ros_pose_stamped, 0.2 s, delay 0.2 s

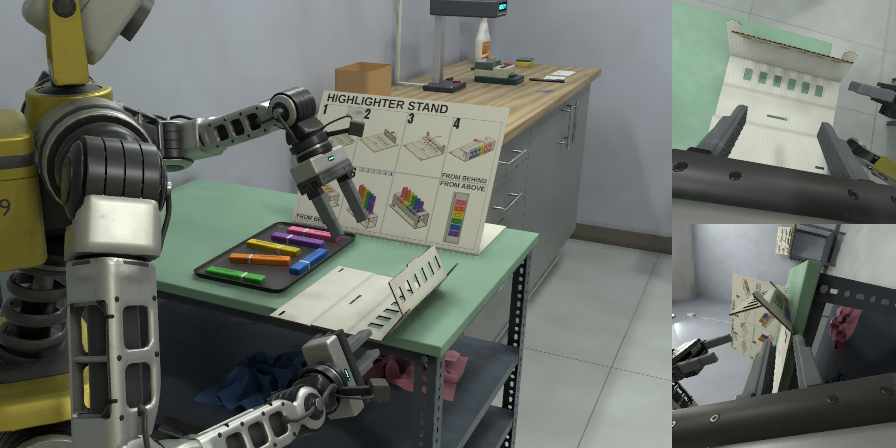R 417 -82 861, 79 61 0, 25 -33 -91, 22. L 472 102 990, 31 -39 -87, -79 -62 0, 80. Base. Camera -81 -1064 1434, 39 86 -33, 91 -41 1
right_pose: {position: {x: 0.4174, y: -0.0816, z: 0.8614}, orientation: {x: -0.686, y: 0.171, z: -0.439, w: 0.555}}
right_gripper: {position: 0.0218}
left_pose: {position: {x: 0.4720, y: 0.1021, z: 0.9903}, orientation: {x: 0.868, y: -0.423, z: 0.233, w: 0.113}}
left_gripper: {position: 0.0799}
base: {forward: 0.0000, left: 0.0000, turn_left: 0.000}

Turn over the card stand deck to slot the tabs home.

right_pose: {position: {x: 0.4168, y: -0.0611, z: 0.8521}, orientation: {x: -0.634, y: 0.309, z: -0.316, w: 0.634}}
left_pose: {position: {x: 0.4720, y: 0.1021, z: 0.9902}, orientation: {x: 0.868, y: -0.422, z: 0.234, w: 0.113}}
